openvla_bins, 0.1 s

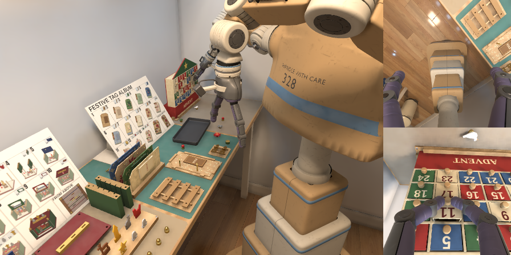R 28 -296 1539, -47 63 62, -44 44 -78, 7, tips 0 -11 146, 0 13 147. L 93 4 681, 5 87 49, -40 -44 81, 126, tips 0 75 146, 0 -74 147. Base. Camera 679, -5 -87 -49

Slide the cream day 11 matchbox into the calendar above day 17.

127 128 128 128 128 128 9 128 126 128 128 130 129 128 128 128 128 128 128 255 128 128 128 128 128 128 128 128 128
